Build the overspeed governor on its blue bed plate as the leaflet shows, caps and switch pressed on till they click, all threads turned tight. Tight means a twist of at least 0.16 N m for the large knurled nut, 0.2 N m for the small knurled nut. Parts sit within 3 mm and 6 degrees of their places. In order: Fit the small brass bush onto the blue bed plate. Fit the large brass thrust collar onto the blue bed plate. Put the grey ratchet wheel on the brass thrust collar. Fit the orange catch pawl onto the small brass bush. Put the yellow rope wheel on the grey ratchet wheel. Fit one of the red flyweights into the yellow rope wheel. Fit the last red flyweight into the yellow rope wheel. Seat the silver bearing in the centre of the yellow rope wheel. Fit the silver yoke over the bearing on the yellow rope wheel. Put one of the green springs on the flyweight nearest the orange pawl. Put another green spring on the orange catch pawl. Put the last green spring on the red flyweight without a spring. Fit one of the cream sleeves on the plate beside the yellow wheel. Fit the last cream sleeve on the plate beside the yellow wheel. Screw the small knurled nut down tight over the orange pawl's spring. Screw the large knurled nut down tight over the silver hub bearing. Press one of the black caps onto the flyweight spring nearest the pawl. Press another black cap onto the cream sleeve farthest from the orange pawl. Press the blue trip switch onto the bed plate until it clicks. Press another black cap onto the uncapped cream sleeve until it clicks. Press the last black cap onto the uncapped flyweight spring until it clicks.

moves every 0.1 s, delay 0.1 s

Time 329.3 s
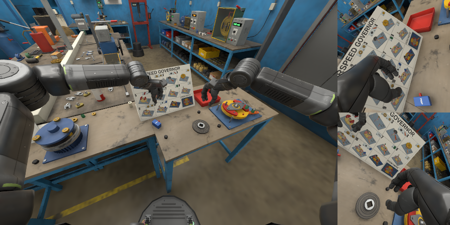C546 R549592360500600500464500593027t515526624i524568625m506568626r490541566l479539559e622554286 L483599371502600501463501407027t515474625i524432626m506432625r490459566l478461559e413537304 E500545

B496521514
B498511506
B501506504
B504511507
B508521514
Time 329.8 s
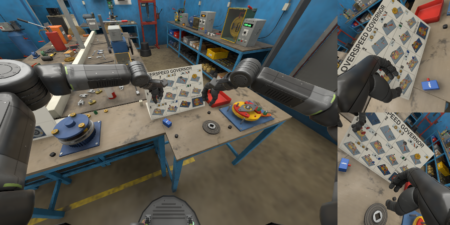C546 R549592360500600500464500593027t515526624i524568625m506568626r490541566l479539559e619555287 L483599371501600501463501407027t515474625i524432626m506432625r490459566l478461559e410537303 E500545

B512533520
B515542526
B517551530
B518557534
B520562538
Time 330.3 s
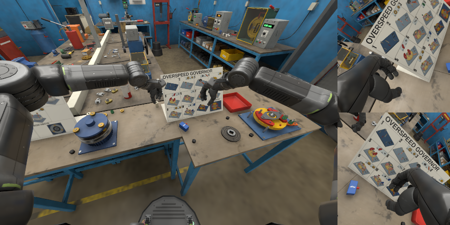C546 R547592360500600500463500593027t515526624i524568625m506568626r490541566l479539559e621554286 L481599371501600501464501407027t515474625i524432626m506432625r490459566l478461559e412537302 E500545

B521564540
B521566541
B521565540
B520563539
B519559536
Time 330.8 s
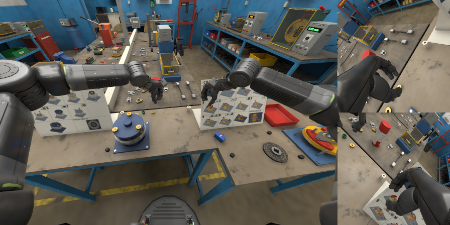C546 R548592360500600500464500593027t515526624i524568625m506568626r490541566l479539559e622554284 L483599371501600501463501407027t515474625i524432626m506432625r490459566l478461559e414537302 E500545

B518553532
B516546528
B513538524
B509527517
B506518511
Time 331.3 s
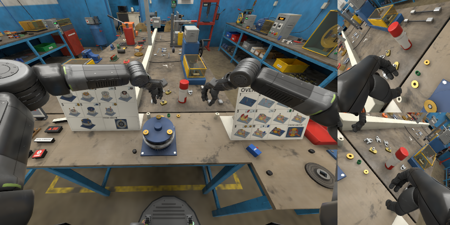C546 R549592359501600500464500593027t515526624i524568625m506568626r490541566l479539559e622554285 L483599370501600501463501407027t515474625i524432626m506432625r490459566l478461559e413537302 E500545

hold
hold
hold
hold
hold
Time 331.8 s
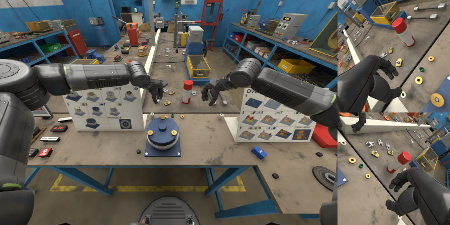C546 R548592360500600500464500593027t515526624i524568625m506568626r490541566l479539559e618554287 L483599371501600501463501407027t515474625i524432626m506432625r490459566l478461559e409537303 E500545

hold
hold
hold
hold
hold
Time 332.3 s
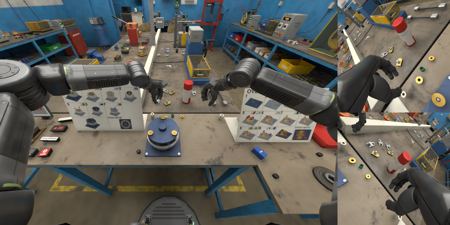C546 R548592360500600500464500593027t515526624i524568625m506568626r490541566l479539559e618554287 L483599371501600501463501407027t515474625i524432626m506432625r490459566l478461559e410537302 E500545

hold
L510507503500501500500t500503500i500498500m500497500
L521518508500503500500
L532533512500505500500i500498500
L536543514500506500500
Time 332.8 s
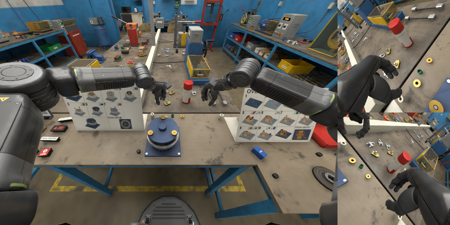C546 R549592360500600500464500593027t515526624i524568625m506568626r490541566l479539559e618554287 L488604373501600500461501408031t515476625i524430626m506430625r490459566l478461559e413539305 E500545

L537549514500506501500e542530515
L534549513500506501500e542531511
L524542509501505500500
L513532504
L504518501501501499500
